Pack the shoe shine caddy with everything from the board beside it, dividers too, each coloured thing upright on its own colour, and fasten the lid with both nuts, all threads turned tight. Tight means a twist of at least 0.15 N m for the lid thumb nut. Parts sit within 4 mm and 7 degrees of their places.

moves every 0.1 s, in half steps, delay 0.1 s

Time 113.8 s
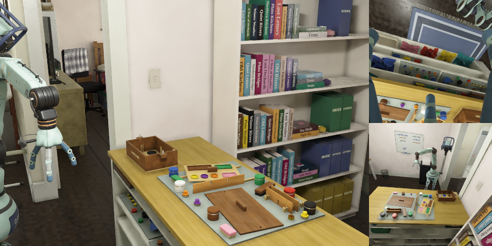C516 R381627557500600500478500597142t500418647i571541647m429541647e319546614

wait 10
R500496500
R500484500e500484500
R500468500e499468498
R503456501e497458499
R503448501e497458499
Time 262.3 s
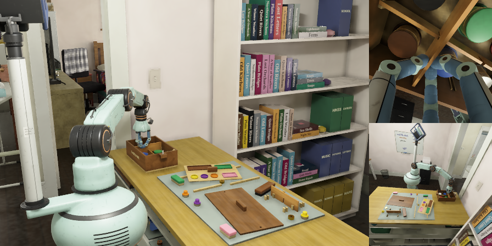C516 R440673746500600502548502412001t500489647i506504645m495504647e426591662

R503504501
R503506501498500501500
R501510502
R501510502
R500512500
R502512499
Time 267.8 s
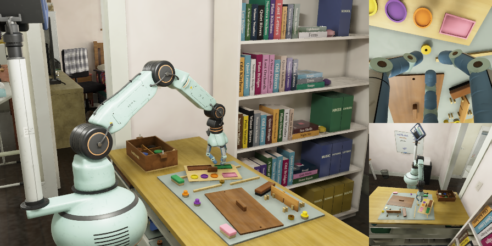C516 R544665664513599507599488492026t500479647i518511646m482510647e474556621

R587504431498476495500
R586504431498476495500
R586502433497476493500
R586502433497476493500
R586504431498478495500
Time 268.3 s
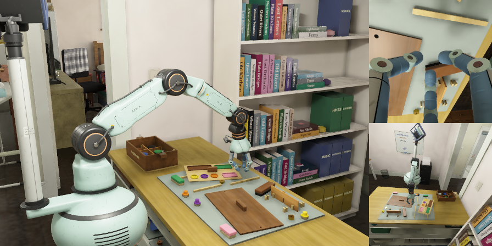C516 R568666645516598508597483515026t500479647i518511646m482510647e487564611

R587504431498476495500
R586504433497476493500
R586504433497478493500
R583504435498478495500
R576506440498480495500
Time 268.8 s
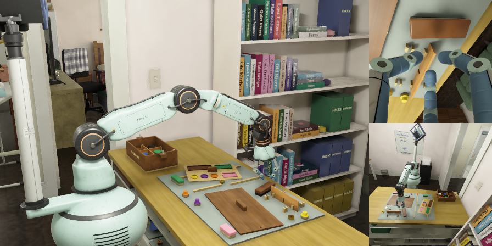C516 R593667625519598510590479538026t500479647i518511646m482510647e499581599

R556522458499486494500
R530534478500492496500
R511524491
R504508498
hold
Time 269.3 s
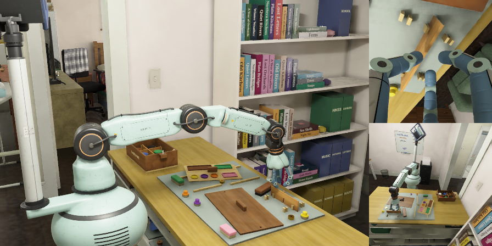C516 R599672620520597511587477543026t500479647i518511646m482510647e503594594

hold
R500516500
R500532500
R501536502
R501532502
R500518500
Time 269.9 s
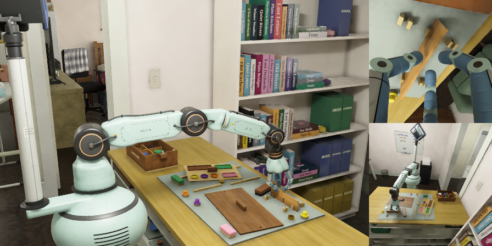C516 R599678620520597511587477543026t500479647i518511646m482510647e504598595

hold
hold
Rt500506500i496498500m504497500
hold
Rt500506500i496498500m504497500
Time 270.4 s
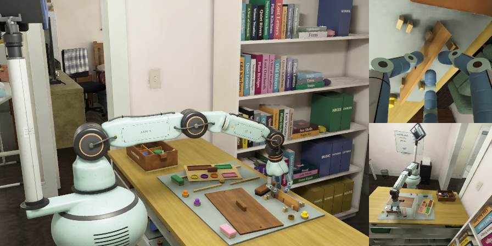C516 R599680620521597511587477543018t500484647i516509647m485508647e504599595

Rt500506500i496497500m505497500
Rt500506500i496497500m505498500
Rt500506500i496497500m505498500
Rt500500499i495497500m506497499
R500502500i495497500m506496499
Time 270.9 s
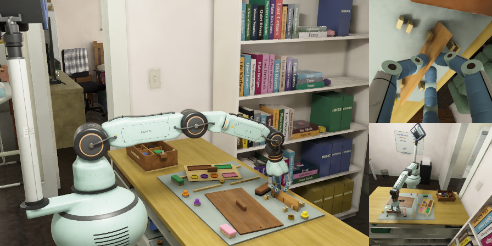C516 R599680620521597511587477543009t500488648i511507647m490507648e504599595

Ri494496499m506495499
Ri494496499m505496499
Ri496497499m503498499
Rt500508496i491495494m509494494
Rt500514493i484491488m516490488
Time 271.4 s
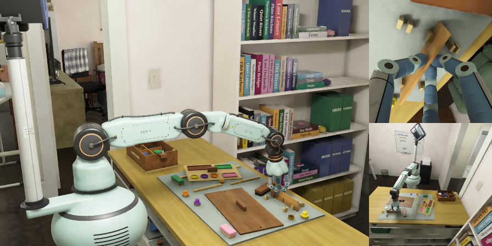C516 R599680620521597511587477543004t500486647i507504647m494504647e504599595

Rt500519490i479488483m522487483
hold
Rt500517491i480488485m520488484
hold
hold
R497470503
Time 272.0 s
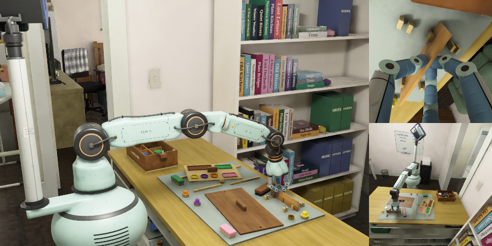C516 R599680620520597510587477543001t500488646i506504646m495504646e504599595

R489442509500504500500
R466438528501512502500
R442450548502520505500
R426466559503524507500
R420480562503526507500
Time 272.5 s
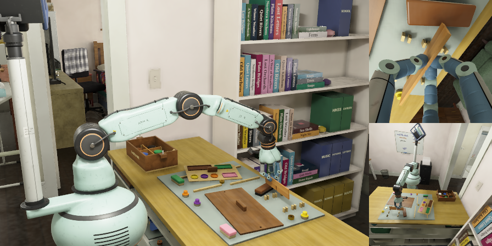C516 R588667629519598510593479530001t500488646i506504646m495504646e497577601

R417486565503528507500
R417488565503528507500
R417488565501526508500
R418488567501528508500
R420488566502528505500
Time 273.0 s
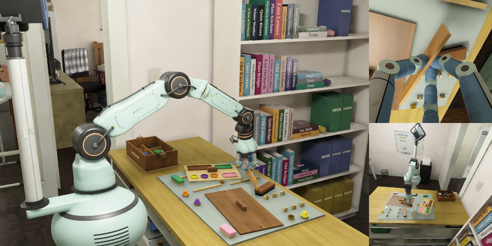C516 R565664647515599508599484504001t500488646i506504646m495504646e485562612

R419486564502528505500
R417486565501528508500
R417488565501528508500
R417488565502528505500
R418486567502528505500
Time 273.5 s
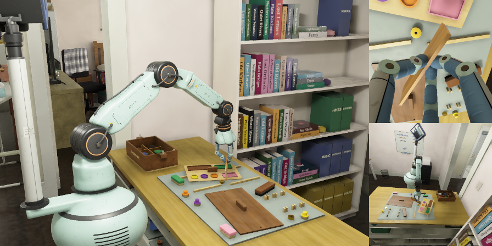C516 R543660665512599506597489478001t500488646i506504646m495504646e472554621

R419488564501526506500
R419490564501526506500
R420488566501528506500
R418486567501530506500
R417488565501528506500
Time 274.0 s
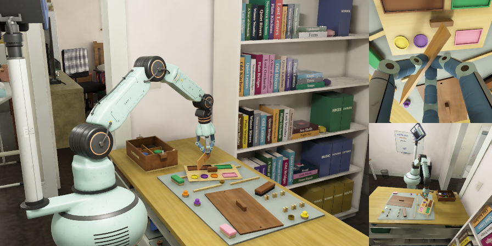C516 R518657685508600504587495451001t500488646i506504646m495504646e461551629

R417488565501528506500
R420488566500528504500
R418488567500528504500
R417488565500528504500
R417488565501528506500
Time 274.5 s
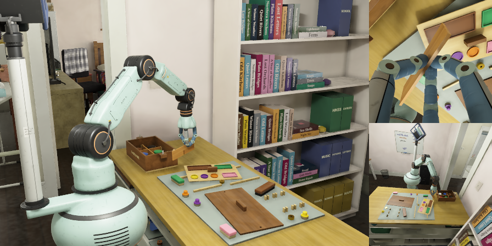C516 R498654701505600502573497432001t500488646i506504646m495504646e450552637

R419488564501528506500
R420488566500528504500
R423490563499528503500
R427490558500526504500
R440490548500520504500
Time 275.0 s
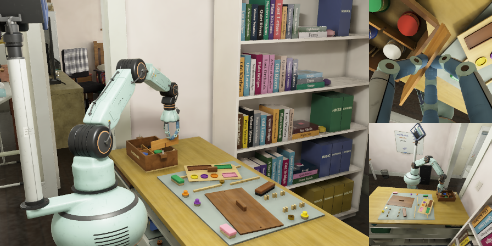C516 R476650718501600500553500415001t500488646i506504646m495504646e441557645

R458494534499514503500
R476496519501508502500
hold
hold
hold
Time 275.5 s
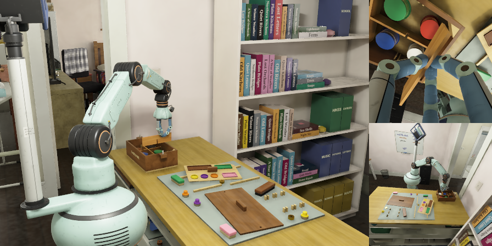C516 R470649723500600500547500412001t500488646i506504646m495504646e439559647

hold
hold
B504500500
B515501500
B528502500
B533503499
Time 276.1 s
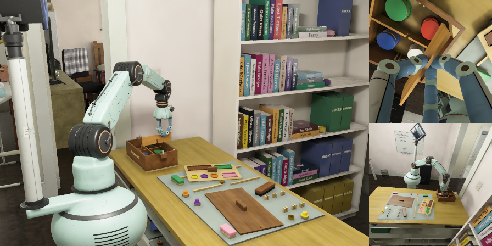C516 R469649726500600501547501412001t500488646i506504646m495504646e436559652

B526502499
hold
hold
hold
hold
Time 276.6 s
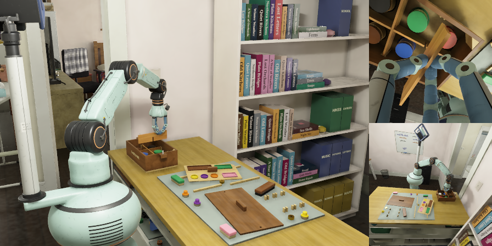C516 R465650734500600500547500412001t500488646i506504646m495504646e433560658

hold
hold
hold
hold
hold
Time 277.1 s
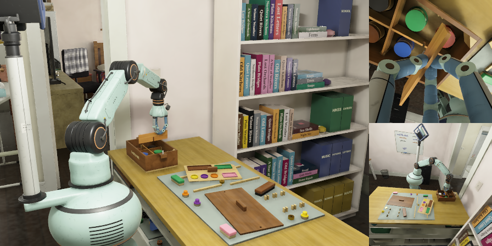C516 R465650734500600500547500412001t500488646i506504646m495504646e433559658

hold
R499502503497494497500
R498506505493488494500
R497510508490482491500
R496510511487480490500
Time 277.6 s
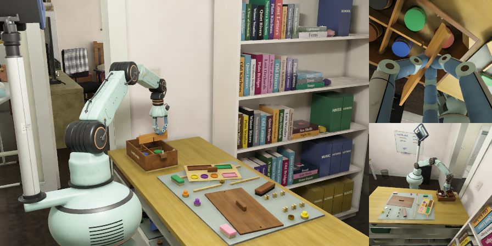C516 R464650735503600497552496415001t500488646i506504646m495504646e432563660

R496514511487480490500
R497518508488482492500
R496524506491486495500
R499528503494490496500
R500518500
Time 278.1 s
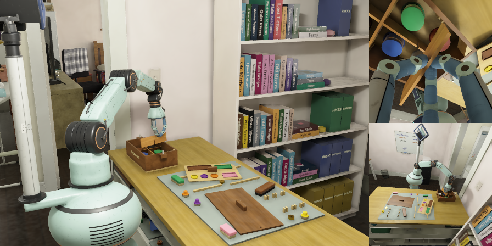C516 R464656736511599487565483426001t500488646i506504646m495504646e430572665

hold
hold
R500500500503500503500
R500502500505500506500
R502502499507500506500
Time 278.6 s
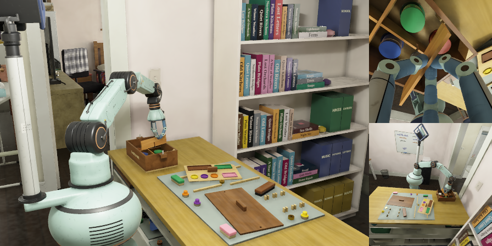C516 R464657737510599488566484426001t500488646i506504646m495504646e431571664

R502500499507500506500
R502500499507500506500
R502502499508502508500
R502502499506502508500
R502502499505500506500
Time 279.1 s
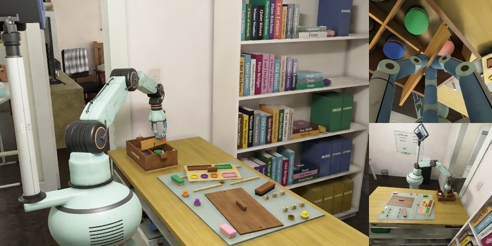C516 R464657736504600495566493425001t500488646i506504646m495504646e433568662

R502510499
R500516500503500501500
R500518500501504502500
R501516497500508500500
R502516495500514500500
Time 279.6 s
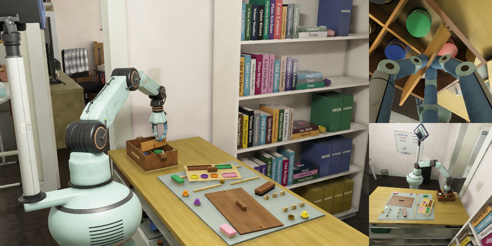C516 R464661736502600497564497424001t500488646i506504646m495504646e433568662

R504516494500520500500
R506518493500524500500
R504518494500524500500
R502524495500518500500
R501532497500510500500
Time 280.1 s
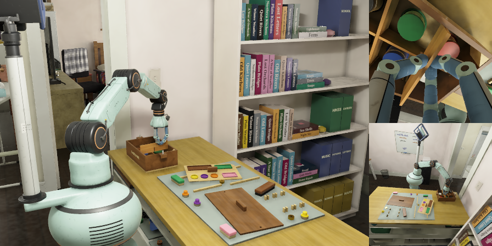C516 R465666735501600497549497413001t500488646i506504646m495504646e434570663

R499536498
R500532500
R500518500
hold
hold
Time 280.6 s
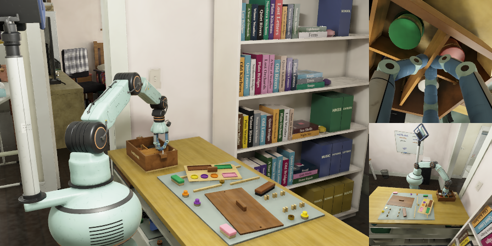C516 R465673735501600497546497411001t500488646i506504646m495504646e435573664

hold
R500502500500502500500
R499506498
R499508498
R500510500
R500512500
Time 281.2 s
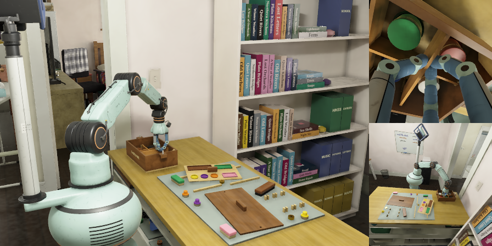C516 R465674734501600497545497411001t500488646i506504646m495504646e435574664

R498512501
R498510501
R500510500
R500512500
R500512500
